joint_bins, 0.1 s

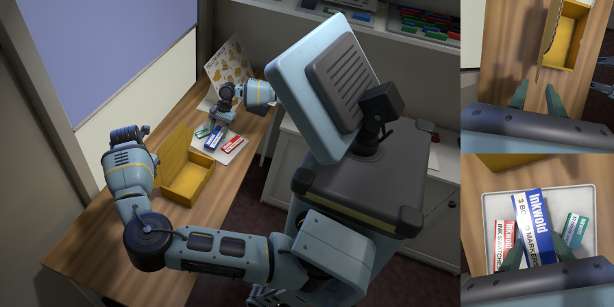R joints 70 39 -71 62 92 -77 -80, 540 -291 45, -3 35 -94, 99 11 1, 54. L joints 97 30 -91 74 100 -79 -41, 552 149 211, 2 -25 -97, -99 -10 0, 34. Torso joints 519. Base. Camera 75 561 987, 28 -61 -74, -86 -50 8

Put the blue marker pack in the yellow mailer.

134 131 131 135 129 120 134 102 128 128 128 128 128 128 128 79 128 128 128 128
